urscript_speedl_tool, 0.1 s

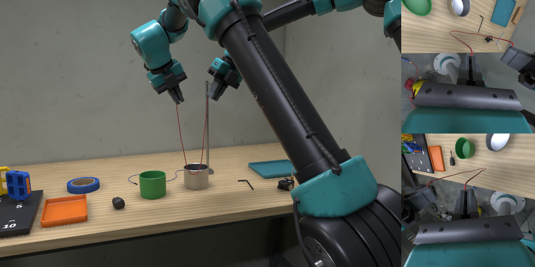R 39 113 1093, -51 86 4, 78 44 44, 3. L -70 115 1038, 35 85 38, 85 -46 25, 3. Camera 458, 0 21 98, 100 1 0

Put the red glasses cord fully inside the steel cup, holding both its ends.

speedl(in_tool([0.161, -0.014, -0.029, 0.11, 0.08, 0.00]), a=5) # right
rq_move(255) # right
speedl(in_tool([0.180, 0.137, 0.036, -0.13, 0.09, 0.14]), a=5) # left
rq_move(255) # left
